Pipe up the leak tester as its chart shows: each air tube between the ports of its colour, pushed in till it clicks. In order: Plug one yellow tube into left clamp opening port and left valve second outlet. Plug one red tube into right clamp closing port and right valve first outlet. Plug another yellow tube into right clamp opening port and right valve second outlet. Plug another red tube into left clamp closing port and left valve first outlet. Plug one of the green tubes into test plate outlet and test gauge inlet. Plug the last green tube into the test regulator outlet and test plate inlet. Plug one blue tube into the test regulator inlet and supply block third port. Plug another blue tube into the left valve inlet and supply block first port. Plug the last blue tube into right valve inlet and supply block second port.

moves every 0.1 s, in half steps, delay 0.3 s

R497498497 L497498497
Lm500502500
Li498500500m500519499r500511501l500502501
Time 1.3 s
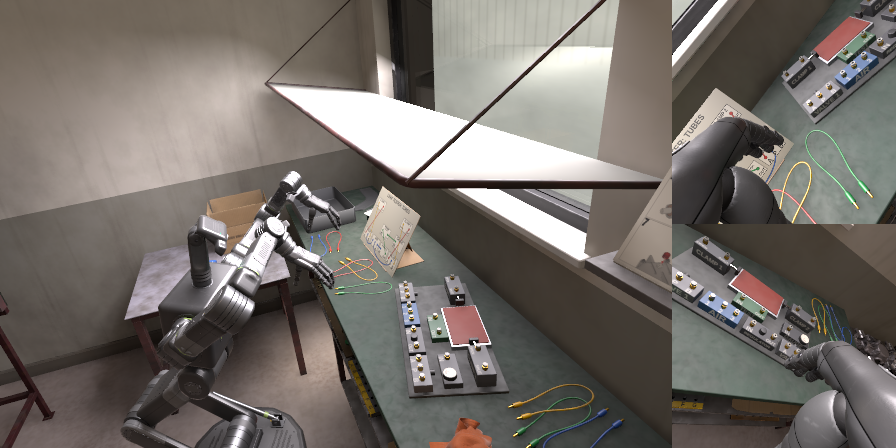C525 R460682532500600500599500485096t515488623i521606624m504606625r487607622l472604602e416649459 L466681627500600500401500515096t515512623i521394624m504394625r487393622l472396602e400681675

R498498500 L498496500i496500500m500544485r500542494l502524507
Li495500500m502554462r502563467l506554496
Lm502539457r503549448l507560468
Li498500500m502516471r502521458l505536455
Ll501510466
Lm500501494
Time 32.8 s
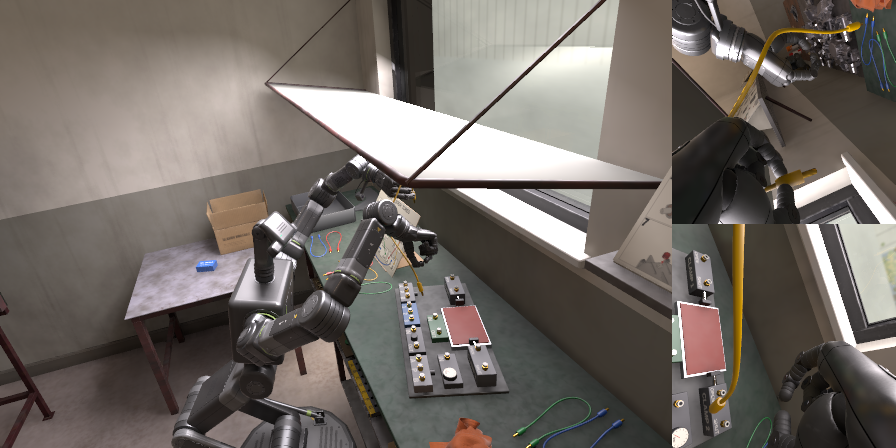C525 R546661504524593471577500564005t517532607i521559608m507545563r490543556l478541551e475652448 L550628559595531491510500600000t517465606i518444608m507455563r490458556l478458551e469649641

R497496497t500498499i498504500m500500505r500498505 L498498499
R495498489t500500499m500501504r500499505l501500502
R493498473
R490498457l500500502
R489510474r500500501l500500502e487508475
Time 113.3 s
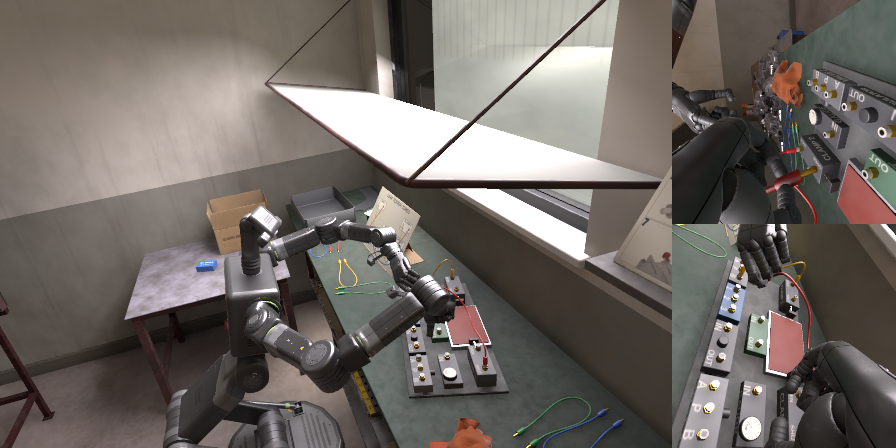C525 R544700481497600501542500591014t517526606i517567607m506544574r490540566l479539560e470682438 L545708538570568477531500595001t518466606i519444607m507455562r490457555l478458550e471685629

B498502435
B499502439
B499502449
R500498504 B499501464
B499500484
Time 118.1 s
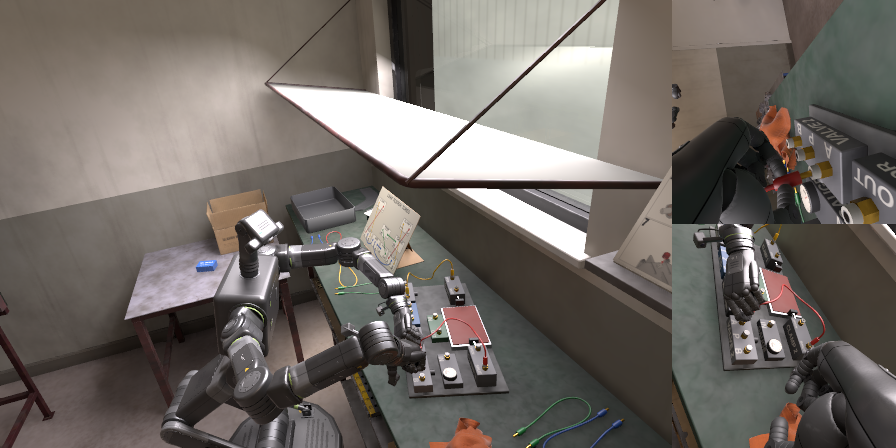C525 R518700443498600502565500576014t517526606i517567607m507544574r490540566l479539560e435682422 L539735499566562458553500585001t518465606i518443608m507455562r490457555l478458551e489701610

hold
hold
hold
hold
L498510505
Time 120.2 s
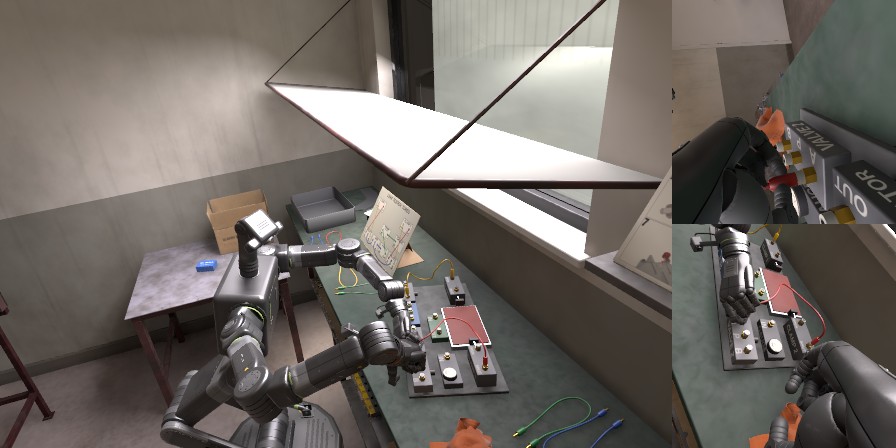C525 R518701443498600502565500576014t517526606i517567607m507544574r490540566l479539560e435682422 L538739500566563458553501585000t516464605i518443609m507455562r490457555l478458551e489703610

Lt503486492i504515489m500500503r500501502l500501501
Lt502498498i501502496m500502507r500502506l501502505
Lt501507501i499491499m500501507r500503509l501502505
Lt501508501i499490499
Lt500509502i499490500m499500506r500501506l500500502
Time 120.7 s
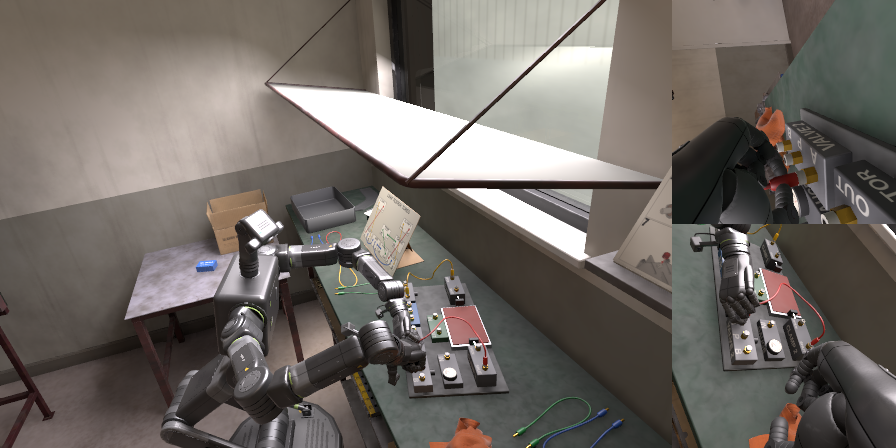C525 R518700443498600502565500576014t517526606i517567607m506544574r490540566l479539560e435682422 L538739500566563458553500585000t517465605i518443608m507456566r490458558l478459553e489703610

L501498502t500504500i500497500r500500504l500500502
Lt500501500r500500504
Ll500500502
Lr500499502
Ll501501501
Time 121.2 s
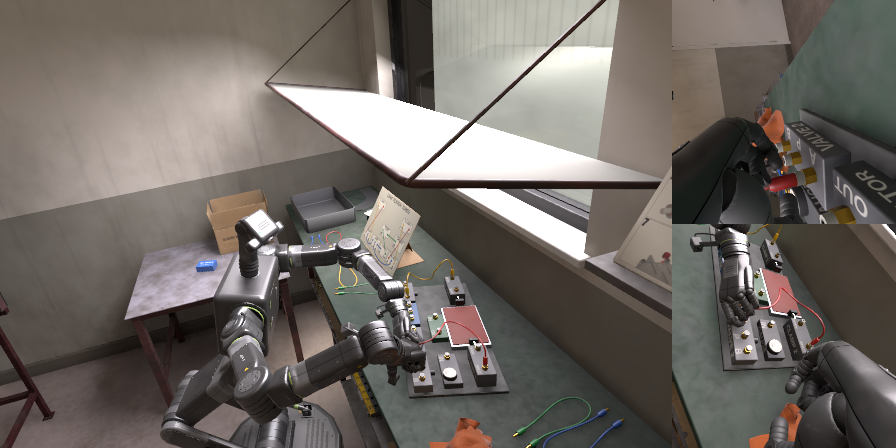C525 R518700443498600502565500576014t517526606i517567607m506544574r490540566l479539560e435682422 L538739500566563458553500585014t518474606i518432607m506457574r490460566l478460558e489703610

Lm501499500l501501501
hold
Lr499500500
L494492505
L483482512r500500499
L472466521
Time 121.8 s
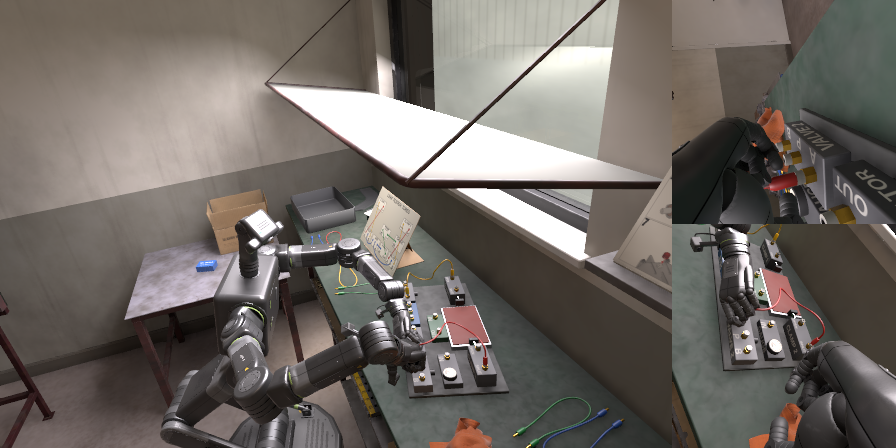C525 R518700443498600502565500576014t517526606i517567607m506544574r490540566l479539560e435682422 L538739500566563458553500585014t518473606i518433607m507456574r490460568l479461560e489703610

L460450529e497452537
L449434538503502501500m499501500r500500499e494438545
L439420545506504504500e488428547
L434416549514508507500
L438418548526512510500
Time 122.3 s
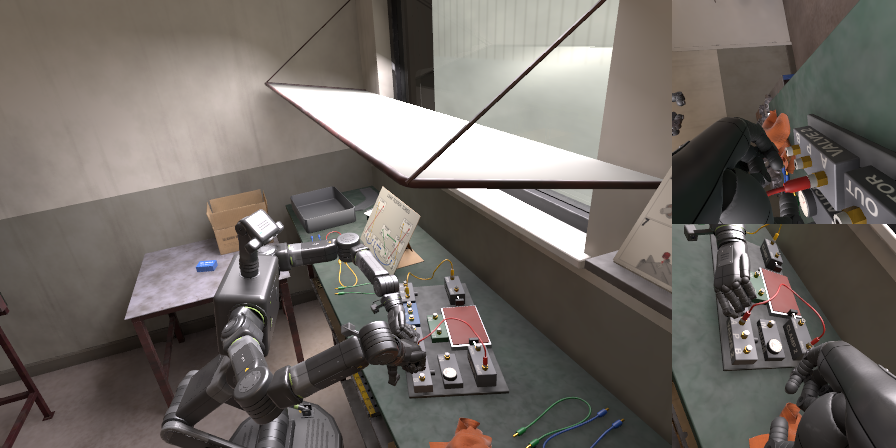C525 R518700443498600502565500576014t517526606i517567607m506544574r490540566l479539560e435682422 L532732504566563458553500585014t518473606i518433607m507456574r490460567l479461560e488694618

L444436547538514511500
L453454547543514507500
L462468548543510503500
L473470547537504499500
L484470542527500497500e483450492
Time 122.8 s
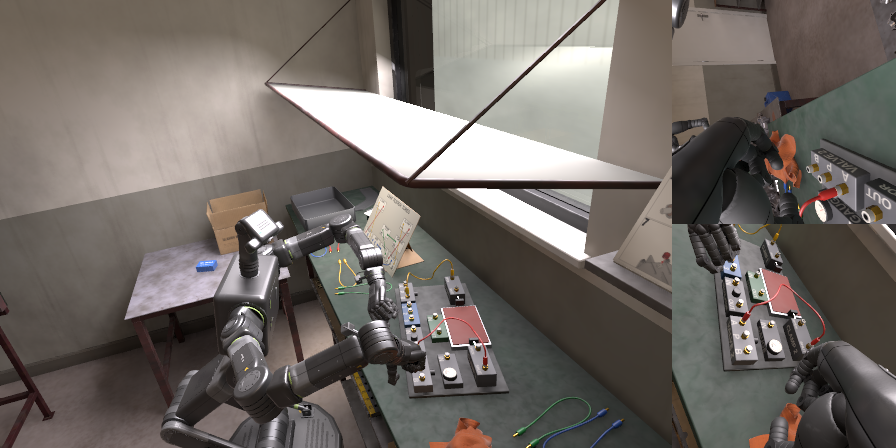C525 R518700443498600502565500576014t517526606i517567607m506544574r490540566l479539560e435682422 L518714516559574467560488579013t518473606i518433607m506457574r490460566l479461560e484678623

L491474535519500498500
L497482523513500499500
L500488511
L499496503
hold
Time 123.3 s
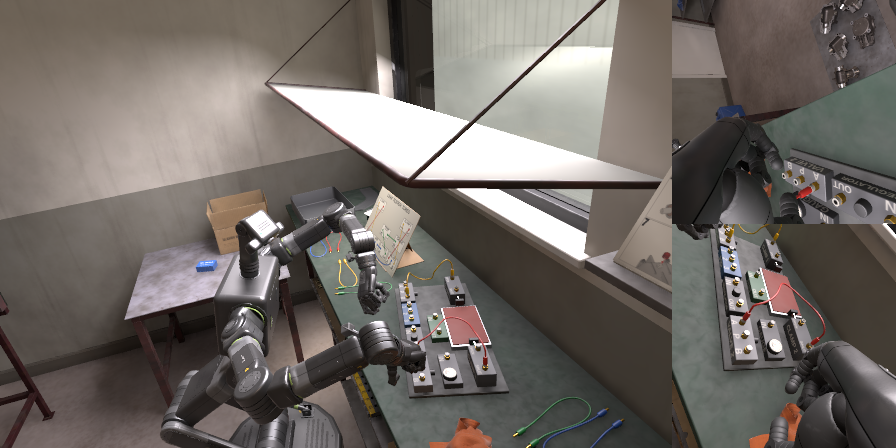C525 R518700443498600502565500576014t517526606i517567607m506544574r490540566l479539560e435683422 L513708526559579484562468572013t518473606i518433607m506457574r490460566l479461560e481668623

hold
B500501500
B500509500
B500523500
B499538500
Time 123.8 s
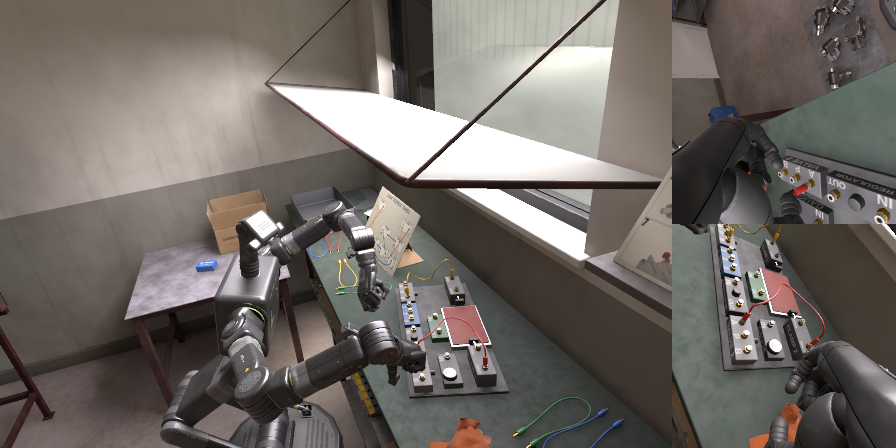C525 R518700443498600502565500576014t517526606i517567607m506544574r490540566l479539560e435682422 L513708527559579486562467571013t518473606i518433607m506457574r490460566l479461560e481667623

L498496516497500499500 B499550500
B499557501
B500557501
B500552500
B500542500
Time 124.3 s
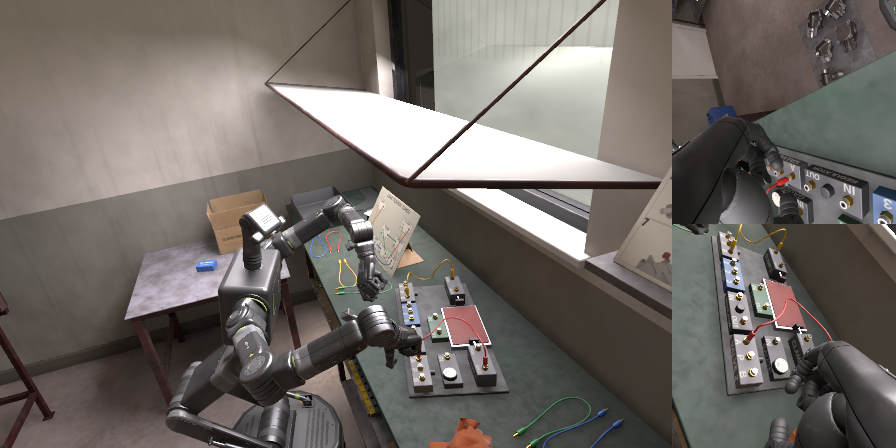C525 R518700464498600502565500576014t517526606i517567607m506544574r490540566l479539560e435682443 L514708548559579485562467572013t518473606i518433607m506457574r490460566l479461560e481668644

B499526500
hold
hold
hold
hold
